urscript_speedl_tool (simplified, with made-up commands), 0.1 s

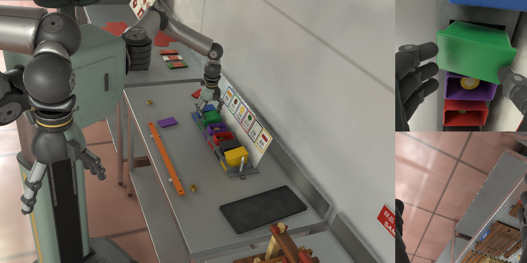R -199 552 553, 0 100 0, 63 0 77, 126, tips 0 -75 145, 23 74 147, 0 74 147, -23 74 147. L 164 997 1555, 6 100 5, 92 -7 38, 65, tips 0 50 144, 23 -33 146, 0 -33 146, -23 -33 146. Base. Camera 1101, 6 58 81, 99 -11 0

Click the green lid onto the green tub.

right: speedl(in_tool([0.000, 0.000, 0.000, 0.00, 0.00, 0.00]), a=5)
right: rq_move(0)
right: set_thumb([0.000, 0.000, 0.000])
right: set_index([0.000, 0.000, 0.000])
right: set_middle([0.000, 0.000, 0.000])
right: set_ring([0.000, 0.000, 0.000])
left: speedl(in_tool([0.000, 0.000, 0.000, 0.00, 0.00, 0.00]), a=5)
left: rq_move(168)
left: set_thumb([0.000, 0.000, 0.000])
left: set_index([0.000, 0.000, 0.000])
left: set_middle([0.000, 0.000, 0.000])
left: set_ring([0.000, 0.000, 0.000])
set_base([0.000, 0.000, 0.00])
